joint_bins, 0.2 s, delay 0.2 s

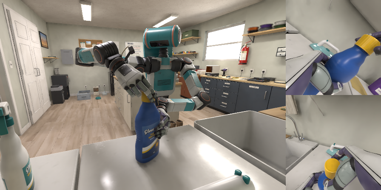R joints -38 100 45 104 118 -45 23, 517 -317 252, -2 57 -82, 100 4 0, 64, tips 15 9 122, 24 87 123, 6 90 123, -8 29 75, -18 31 67. L joints 52 -3 -82 88 -28 -57 160, 514 -306 124, 37 -91 -17, -93 -38 -1, 56, tips 15 -13 123, 20 -85 123, 4 -82 123, -13 -80 119, -28 -81 107. Torso joints 398. Camera 950 -499 368, -91 34 -24, 35 94 0

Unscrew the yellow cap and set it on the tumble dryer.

136 128 123 154 58 108 228 167 128 128 128 128 128 128 128 127 128 128 128 128 128 128 129 128 128 128 128 128 128 128 113 127 128 128 129 127 129 128 128 128 128 128 128 128 128 128 128
